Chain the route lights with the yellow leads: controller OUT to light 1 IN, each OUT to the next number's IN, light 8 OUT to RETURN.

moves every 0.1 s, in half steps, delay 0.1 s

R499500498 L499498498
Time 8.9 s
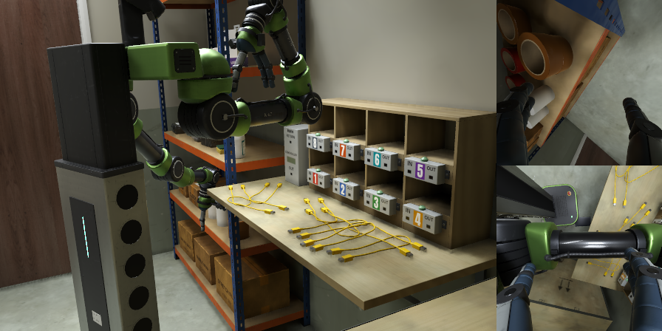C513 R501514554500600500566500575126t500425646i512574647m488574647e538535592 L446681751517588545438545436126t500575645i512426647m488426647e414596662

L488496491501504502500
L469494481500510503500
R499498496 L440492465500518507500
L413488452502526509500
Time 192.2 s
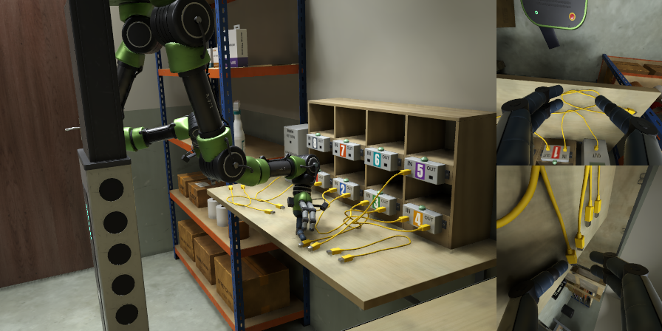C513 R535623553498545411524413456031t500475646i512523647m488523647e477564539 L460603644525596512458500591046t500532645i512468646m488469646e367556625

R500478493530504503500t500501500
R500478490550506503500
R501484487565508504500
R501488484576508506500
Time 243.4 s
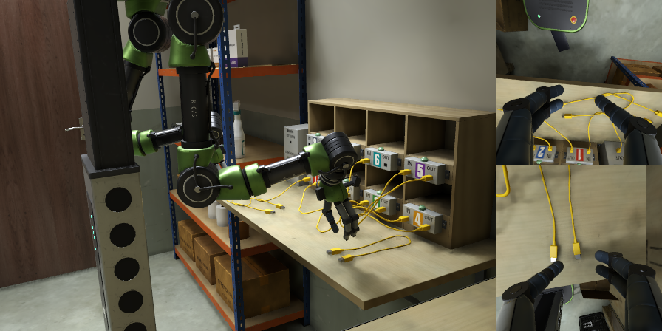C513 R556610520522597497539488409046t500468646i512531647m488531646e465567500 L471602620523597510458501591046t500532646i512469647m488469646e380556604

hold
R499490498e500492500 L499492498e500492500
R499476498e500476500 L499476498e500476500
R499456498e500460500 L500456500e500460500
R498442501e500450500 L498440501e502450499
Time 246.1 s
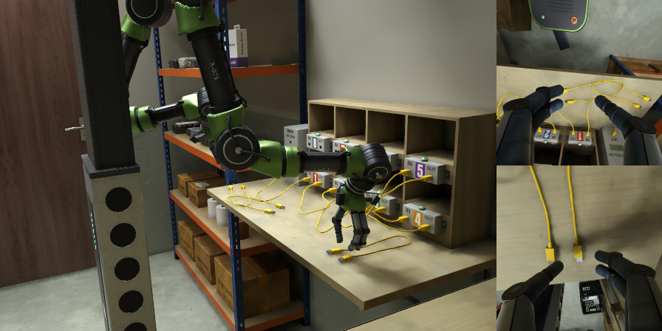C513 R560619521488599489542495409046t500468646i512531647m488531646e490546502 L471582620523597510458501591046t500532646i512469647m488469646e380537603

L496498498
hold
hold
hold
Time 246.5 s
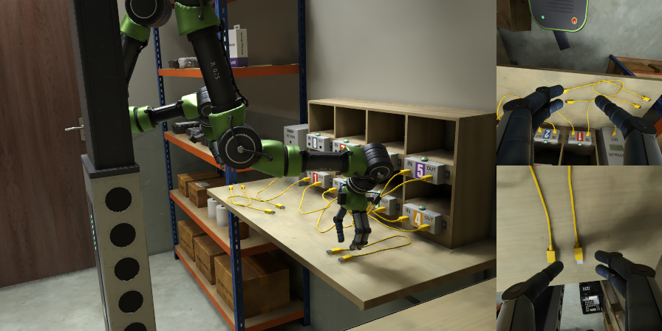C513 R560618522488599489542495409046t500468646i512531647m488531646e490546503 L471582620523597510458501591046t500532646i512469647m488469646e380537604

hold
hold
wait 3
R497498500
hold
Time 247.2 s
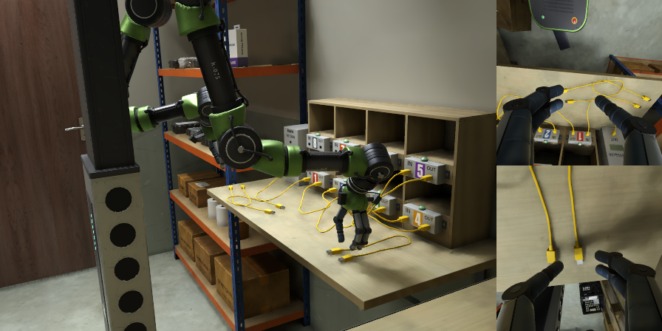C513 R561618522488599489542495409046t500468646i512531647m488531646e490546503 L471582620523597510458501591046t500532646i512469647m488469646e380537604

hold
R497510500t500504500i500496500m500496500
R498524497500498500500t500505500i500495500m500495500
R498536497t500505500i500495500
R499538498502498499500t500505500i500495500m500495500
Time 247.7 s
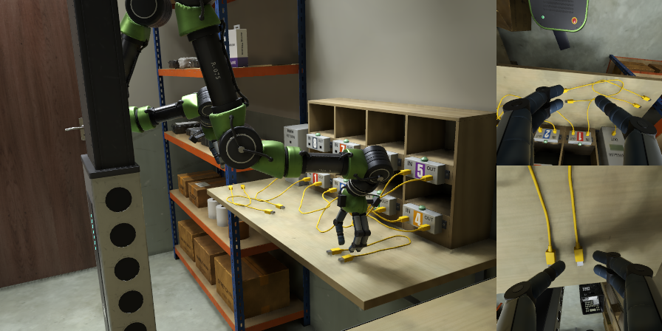C513 R560620522488599489543495410041t500471646i512528647m488529646e491546503 L471582620523597510458501591046t500532646i512469647m488469646e380537604

R499536498t500505500i500495500m500495500
R497530500t500505500i500495500m500495500
R497520500t500505500i500495500m500495500
R497512500499500498500t500505500i500495500m500495500
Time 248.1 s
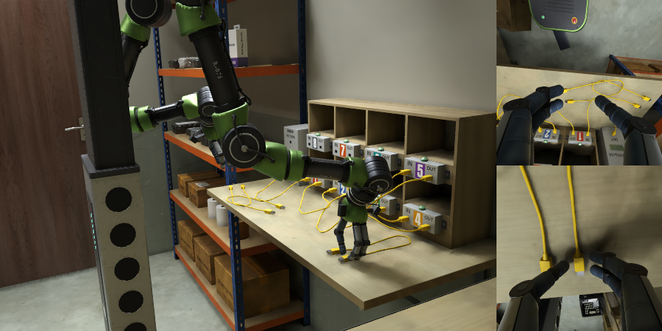C513 R560627522488599490543496410028t500477646i512522647m488522646e492545503 L471582620523597510458501591046t500532646i512469647m488469646e380537604

Rt500505500i500495500m500495500
R499502498t500505500i500495500m500495500
Rt500505500i500495500m500495500
Rt500505500i500495500m500495500
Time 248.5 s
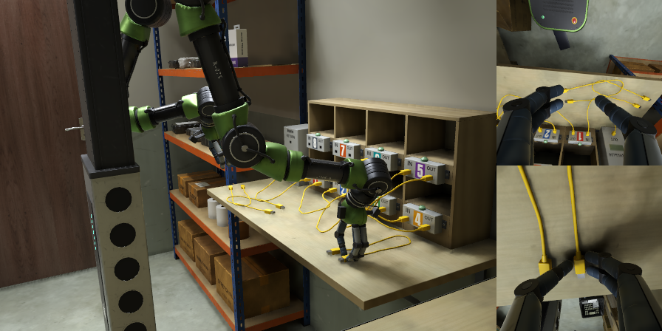C513 R560628522489599489543495410016t500483646i512516647m488517646e493545503 L471582620523597510458501591046t500532646i512469647m488469646e380537604

Rt500505500i500495500m500495500
Rt500505498i500496499m500496499
Rt500517492i500487495m500488495
Rt500527485i500479490m500480490
Rt500529483i500477488m500477488
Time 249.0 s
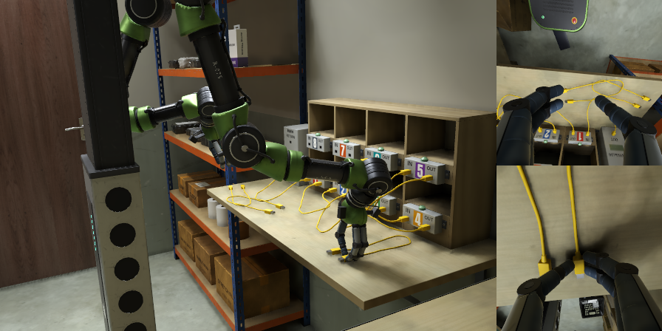C513 R561628521489599489543495410011t500486645i512514647m488514647e493545503 L471582620523597510458501591046t500532646i512469647m488469646e380537604

Ri500476488m500476488
hold
hold
R482488493503498490500
R468472487506492478500
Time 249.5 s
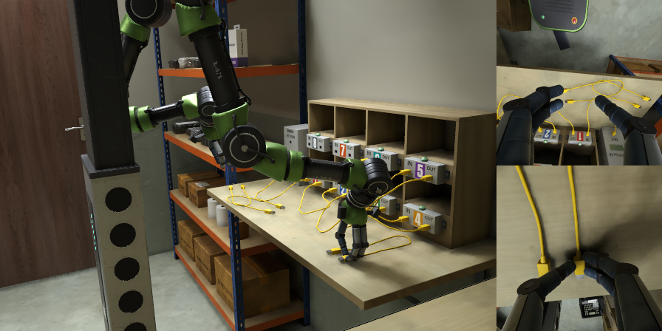C513 R561628521489599489543495410009t500487644i512513646m488513646e493545503 L471582620523597510458501591046t500532646i512469647m488469646e380537604

R448448484506478468500t500525486i500477489m500478489
R443428487504462462500t500521490i500481492m500482492
R458426506498442460500t500523488i500479490m500480491
R482432526493428460500t500526485i500477488m500478489
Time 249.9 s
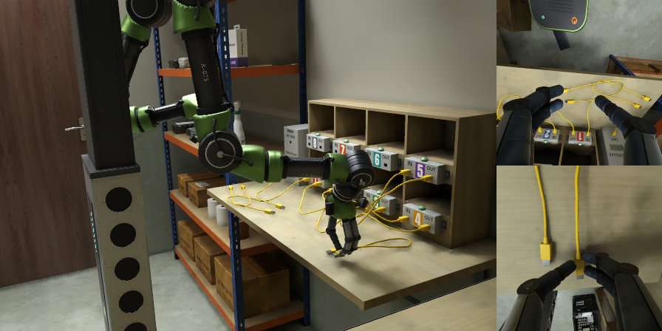C513 R555621519506600492551490415009t500487644i512513646m488513646e476548501 L471582620523597510458501591046t500532646i512469647m488469646e380537604

R509444546489418461500t500527485i500475488m500476489
R522452553484414465500t500525487i500477489m500478490
R530456557480414465500t500526486m500478489
R531456559476414468500t500527485i500475488m500476489
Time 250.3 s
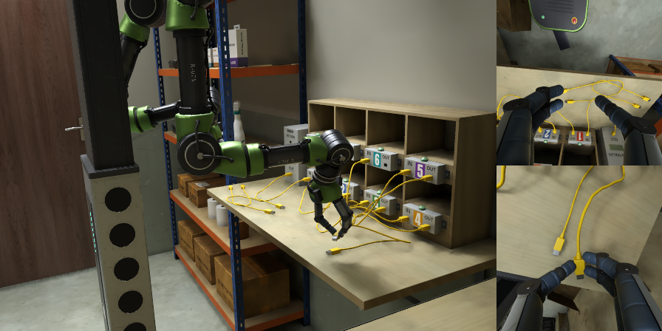C513 R554611525532595495579470446009t500487644i512513646m488513646e467548499 L471582620523597510458501591046t500532646i512469647m488469646e380537604

R531456559473414470500m500476488
R531456559471414471500t500524487i500477489m500479490
R531454559468414474500t500524488i500478490
R531454559468414477500t500520490i500481491m500482492
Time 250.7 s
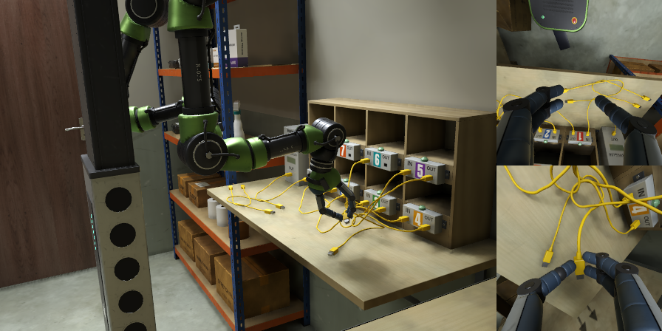C513 R561603536550587502587450497009t500487644i512513646m488513646e469548500 L471582620523597510458501591046t500532646i512469647m488469646e380537604

R534454560465416479500t500519491i500482492m500483492
R534456560463416480500
R534456560461416481500
R534454560461414484500
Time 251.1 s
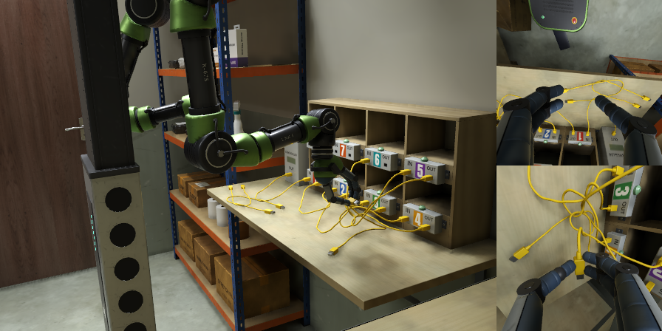C513 R567595546557581512568445548010t500487644i512513646m488513646e474548502 L471582620523597510458501591046t500532646i512469647m488469646e380537604

R535452558461414487500
R534452557460414492500t500521490i500481491m500482492
R534454557459414498500t500523488i500478489m500480490
R535456558460414502500t500526486i500476488m500477489
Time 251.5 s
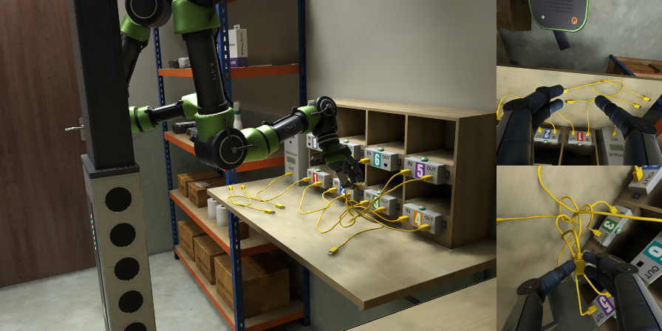C513 R573587556554581522529457586010t500487644i512513646m488513646e480547507 L471582620523597510458501591046t500532646i512469647m488469646e380537604

R537456557460416510500t500527485i500475487m500476488
R543460558462418516500
R551468556464424522500
R559480556467436527500
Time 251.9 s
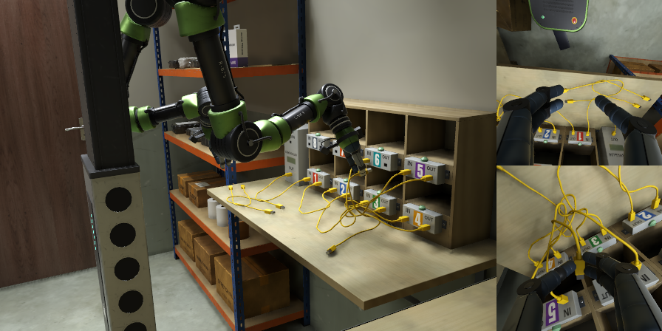C513 R579581565540588526489477597009t500487644i512513646m488513646e490544516 L471582620523597510458501591046t500532646i512469647m488469646e380537604

R558494545473456530500t500525487i500477488m500478489
R549502533477476529500i500476488
R529504516485490521500t500527485i500475487m500476488
R514500505
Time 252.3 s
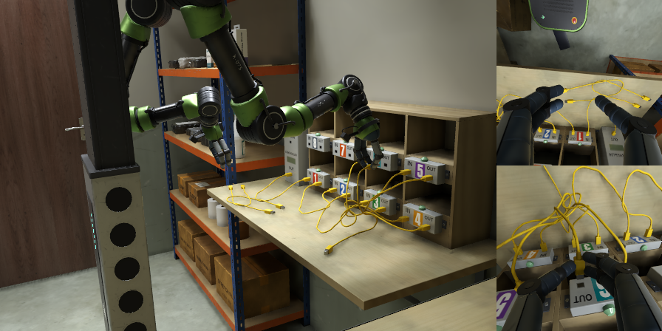C513 R589579575514597517457491590009t500487644i512513646m488513646e506536528 L471582620523597510458501591046t500532646i512469647m488469646e380537604

Rt500525487i500477488m500478489
Rt500519491i500481491m500483492
Rt500519492i500482492
hold
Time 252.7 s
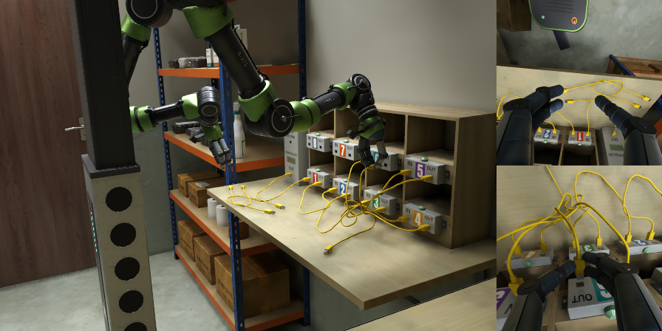C513 R591579576509599514456491589009t500487644i512513646m488513646e510534531 L471582620523597510458501591046t500532646i512469647m488469646e379536604

hold
hold
hold
hold
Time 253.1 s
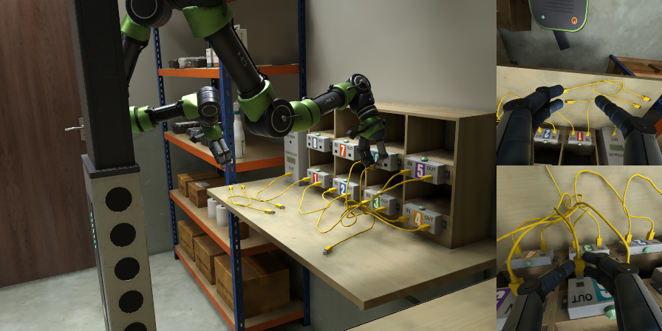C513 R591579576510598514456491589010t500486645i512513646m488513646e510534531 L471582620523597510458501591046t500532646i512469647m488469646e380537604

hold
hold
hold
hold
R506498501497498502500
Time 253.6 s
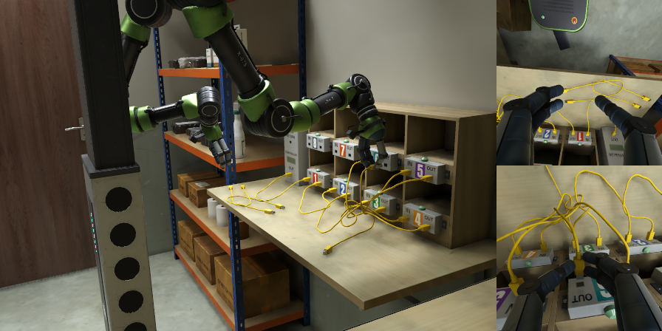C513 R591579576510598514456491589010t500486645i512513646m488513646e510534531 L471582620523597510458501591046t500532646i512469647m488469646e380536604

R512498503494498502500
R516498505494498502500
R515500507
R514498505
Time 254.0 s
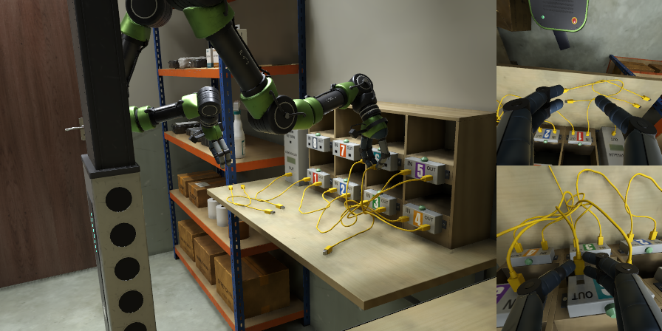C513 R593579576509599512455493589010t500486645i512513646m488513646e512532532 L471582620523597510458501591046t500532646i512469647m488469646e380536604

R512498506
R511498504
R508498504
R507498502
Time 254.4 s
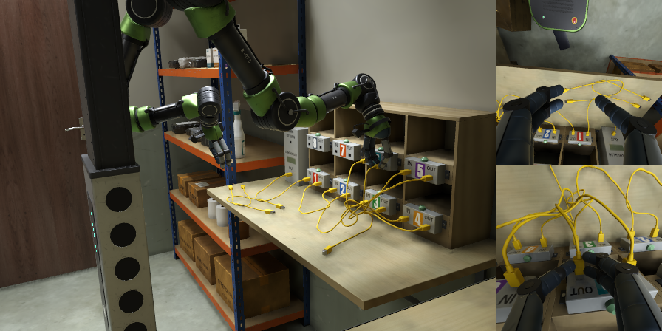C513 R595579577508599511455493589010t500486645i512513646m488513646e514530534 L471582620523597510458501591046t500532646i512469647m488469646e380536604

Rt500523489i500479490m500482492
R503498500t500525487i500477489m500479491
Rt500528484i500475487m500477489
hold
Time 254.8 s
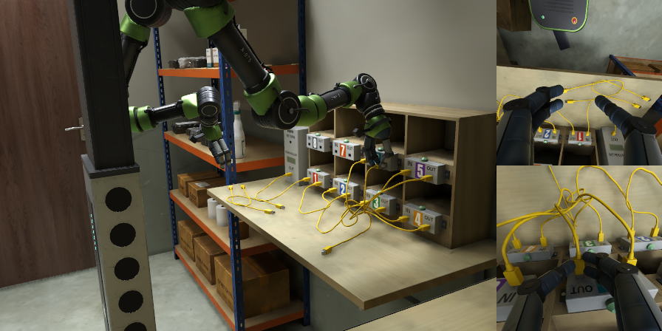C513 R596579578508599511455493589009t500486645i512513646m488513646e515529535 L471582620523597510458501591046t500532646i512469647m488469646e380537604

Rt500527485
hold
R506498501
R511498504
R515498507
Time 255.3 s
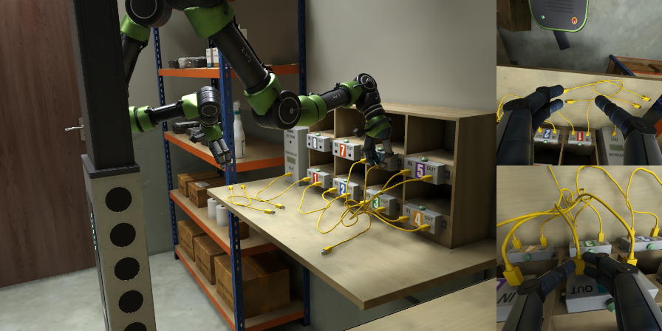C513 R596579578508599511455493589009t500487644i512513646m488513646e515529535 L471582620523597510458501591046t500532646i512469647m488469646e380537604

R515498507
R518496507
R519498509
R519498509
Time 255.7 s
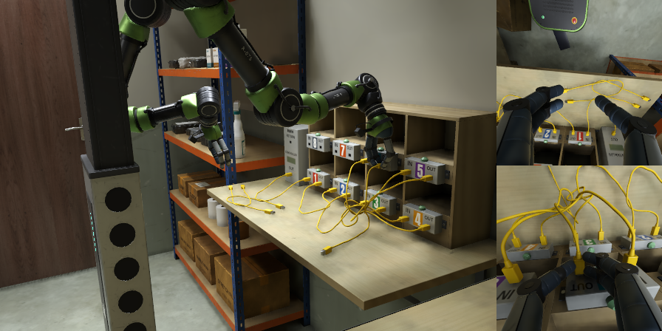C513 R597579578508599511455493589009t500487644i512513646m488513646e517528536 L471582620523597510458501591046t500532646i512469647m488469646e380537604

hold
Rt500528483i500476488
hold
hold
R504498502t500515493i500487495m500488495 L524500505t500495500i500505500m500505500
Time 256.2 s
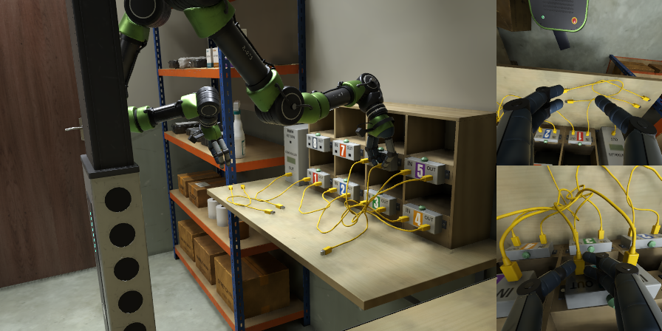C513 R598579579508599511455493589009t500487644i512513646m488513646e518527536 L470582619524597510458501591046t500532646i512469647m488469646e380537604

R497498500t500500501i500499500m500499500 L549500509498500501500
R496498498t500499500i500501500m500501500 L581502515t500495500i500505500
R498498497500500500500t500498500i500503500m500503500 L602502517497500502500t500495500i500505500m500504500
R498498497t500497500i500504500m500504500 L620504518497502502500t500496499i500503499
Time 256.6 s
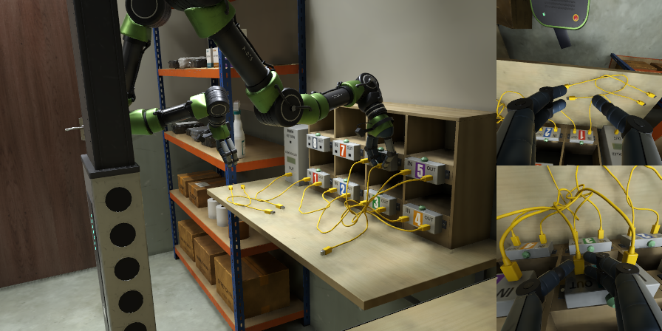C513 R598579579508599512455493589013t500484645i512515647m488514646e517528536 L479582621523597509458501591036t500527646i512474647m488474646e387540602

R492494496t500492500i500509500m500509500 L631504520t500487496i500510497m500510498
R480480490t500485500i500515500m500518500 L635504522498502501500t500497499i500503499m500502499
R463466483m500518500 L638504525498502501500t500491497i500507498m500507498
R436460463500500497500t500492500i500508500m500509500 L637502524497502502500t500506502i500496501m500497501
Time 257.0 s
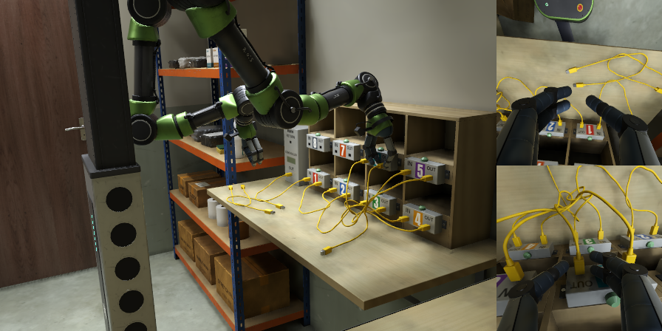C513 R597578578508599511455493589036t500473645i512526647m488526646e516529535 L502584625521597507459502591022t500519643i512481645m488480645e410547600

R410466445m500502500 L638502522i500496502
R388484426499500496500 L638502522496500501500
R377498414498502494500 L638502522m500498501
R372512408500502493500 L639502524497500500500
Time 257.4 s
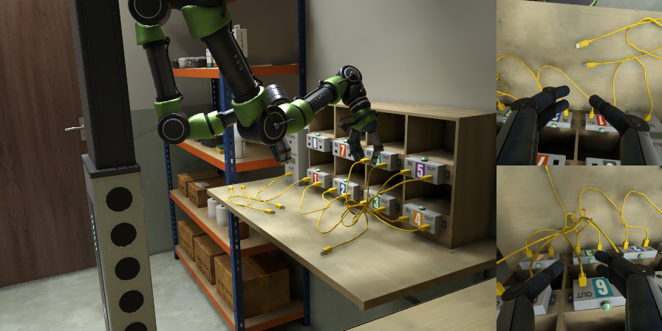C513 R582573569511599512455494589046t500469645i512531647m488532646e505537527 L526585628520598505459504591029t500523645i512477647m488478646e435547601

R370516407500502493500 L637504524498502501500
R370520407501502494500 L630504521498502501500
R370520407500502493500 L616502519497502502500
R372522408 L593502516
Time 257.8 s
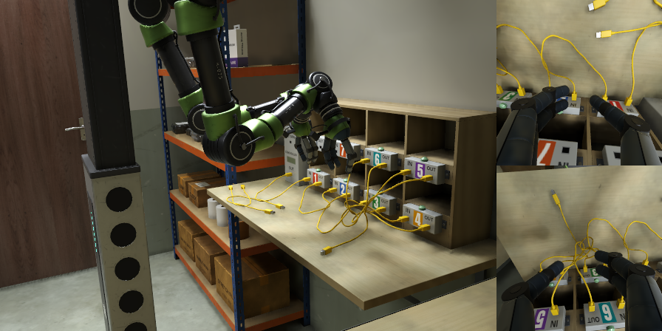C513 R560575554515598512456496590046t500469645i512531647m488532646e484546511 L550586632518598503460504592030t500524645i512477647m488477647e459541604

R372520408498502494500 L569500513
R371520409498502494500 L538500507
R371520409500502493500 L517498503
R378520416500502493500
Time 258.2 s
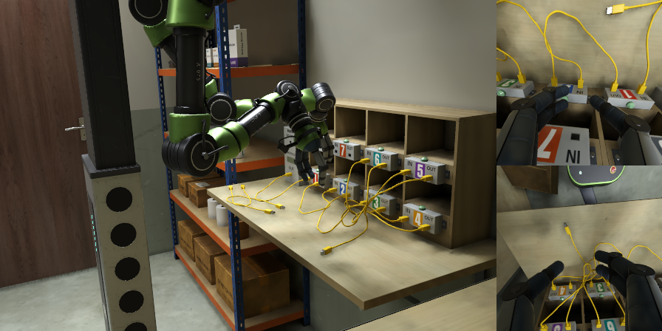C513 R538579538520597511457499590046t500469645i512531647m488532646e462547492 L562586634518598502460505592030t500524645i512477647m488477647e473534606

R390516422501502494500
R412514438
R436510453500502497500 L498500501
R463506473
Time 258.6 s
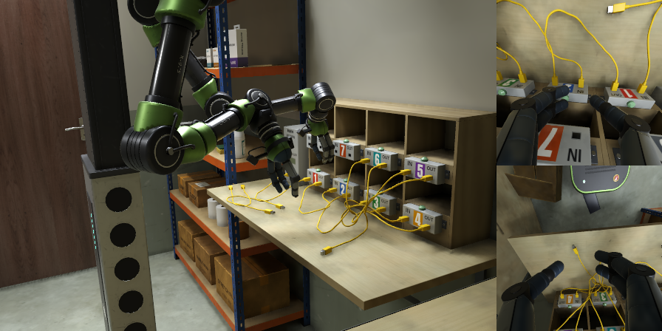C513 R520582526523597511457500590046t500469645i512531647m488532646e446540471 L562586634518598502460505592030t500524645i512477647m488477647e473534606

hold
hold
hold
hold
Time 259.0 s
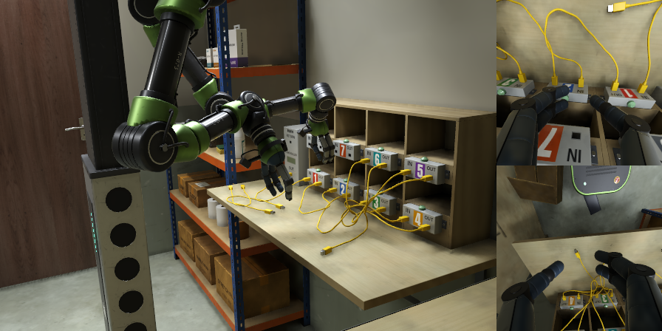C513 R517582523524596511458500591046t500469645i512531647m488532646e444537465 L562586634518598502460505592030t500524645i512477647m488477647e473534606

hold
hold
R496500501 L496498501
L496498501
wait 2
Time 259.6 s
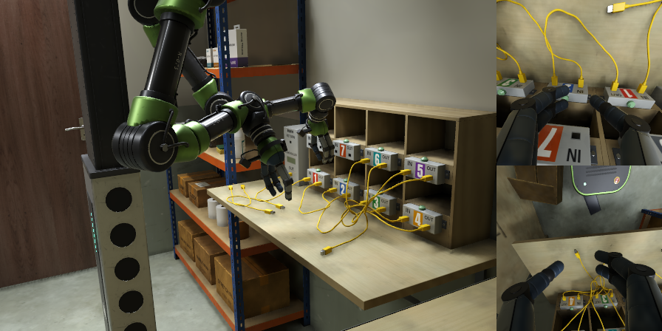C513 R517582523524596511458500591046t500469645i512531647m488532646e444537465 L562586634518598502460505592030t500524645i512477647m488477647e473534606

hold
R497510500e501510502 L497508500e501508502
R497526500e501526502 L497524500e501524502
R497544500e500542500 L497544500e501540502
R498558501e500550500 L497558500e500550500
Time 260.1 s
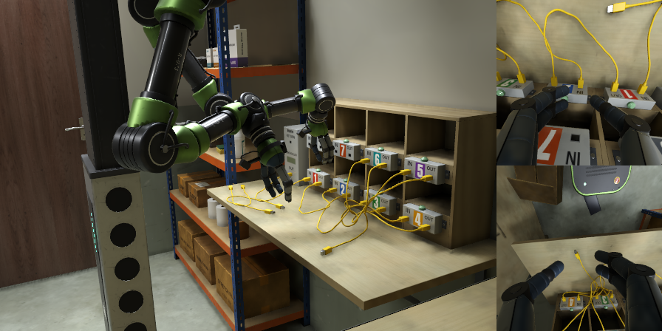C513 R517584523524596511458500591046t500469645i512531647m488532646e444538464 L562587634518598502460505592030t500524645i512477647m488477647e473535606

R498560501e500552500 L498562501e500552500
R498556501e500552500 L498556501e501552502
R497550500e500552500 L498550501e501552502
R497544500e500552500 L497542500e503552500
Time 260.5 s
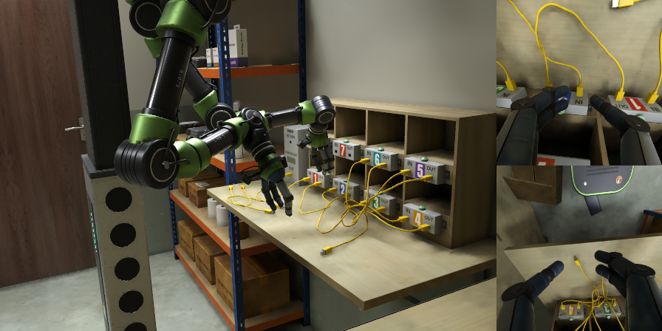C513 R517594524524596511458500591046t500469645i512531647m488532646e444546464 L562598634518598502460505592030t500524645i512477647m488477647e473544606

R497532500e501548502 L497532500e503546500
hold
hold
hold
